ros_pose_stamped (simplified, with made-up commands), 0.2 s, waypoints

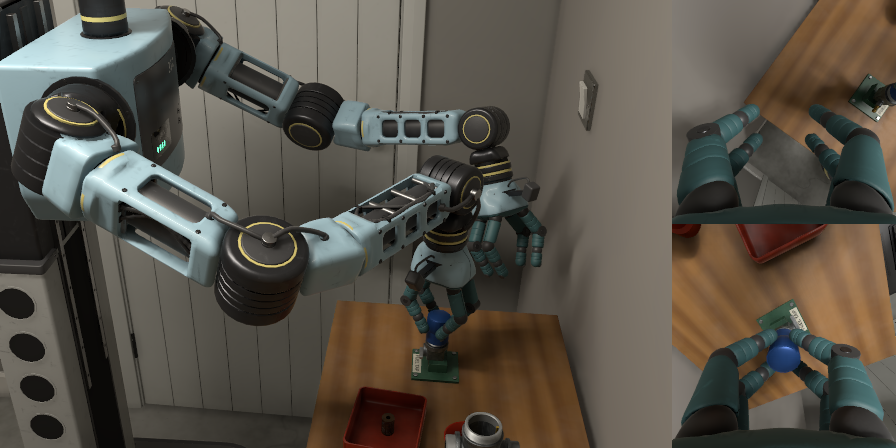R 529 -116 84, 0 0 -100, -85 52 0, 11, tips 18 -14 130, 19 13 130, -19 12 130, -19 -13 130. L 651 23 103, 24 -39 -89, -84 -54 1, 51, tips 19 33 131, 19 -33 131, -19 -33 131, -19 33 131. Base. Camera 441 -991 720, -6 88 -48, 100 7 0
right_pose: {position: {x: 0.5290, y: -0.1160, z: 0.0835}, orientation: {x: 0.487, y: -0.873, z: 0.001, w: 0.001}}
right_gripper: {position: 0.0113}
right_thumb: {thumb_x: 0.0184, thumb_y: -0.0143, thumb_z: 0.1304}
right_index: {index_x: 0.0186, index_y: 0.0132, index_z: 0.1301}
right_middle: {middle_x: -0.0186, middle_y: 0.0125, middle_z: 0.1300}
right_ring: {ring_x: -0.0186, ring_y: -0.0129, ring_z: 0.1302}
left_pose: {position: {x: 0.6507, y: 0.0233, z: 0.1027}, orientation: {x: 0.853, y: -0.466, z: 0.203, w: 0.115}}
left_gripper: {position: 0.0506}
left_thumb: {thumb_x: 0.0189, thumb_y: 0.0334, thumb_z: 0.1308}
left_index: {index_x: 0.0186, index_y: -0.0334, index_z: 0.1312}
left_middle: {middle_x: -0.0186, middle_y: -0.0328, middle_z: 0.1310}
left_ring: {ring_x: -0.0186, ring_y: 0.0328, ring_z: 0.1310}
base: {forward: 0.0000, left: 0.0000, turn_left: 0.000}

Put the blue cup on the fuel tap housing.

right_pose: {position: {x: 0.5287, y: -0.1154, z: 0.0782}, orientation: {x: 0.458, y: -0.889, z: 0.001, w: 0.002}}
right_gripper: {position: 0.0000}
right_thumb: {thumb_x: 0.0180, thumb_y: -0.0103, thumb_z: 0.1290}
right_index: {index_x: 0.0186, index_y: 0.0060, index_z: 0.1272}
right_middle: {middle_x: -0.0186, middle_y: 0.0070, middle_z: 0.1279}
right_ring: {ring_x: -0.0186, ring_y: -0.0062, ring_z: 0.1272}
left_pose: {position: {x: 0.6503, y: 0.0234, z: 0.1029}, orientation: {x: 0.853, y: -0.467, z: 0.203, w: 0.115}}
left_gripper: {position: 0.0502}
left_thumb: {thumb_x: 0.0189, thumb_y: 0.0338, thumb_z: 0.1308}
left_index: {index_x: 0.0186, index_y: -0.0333, index_z: 0.1313}
left_middle: {middle_x: -0.0186, middle_y: -0.0332, middle_z: 0.1310}
left_ring: {ring_x: -0.0186, ring_y: 0.0332, ring_z: 0.1310}
base: {forward: -0.0001, left: 0.0001, turn_left: 0.000}
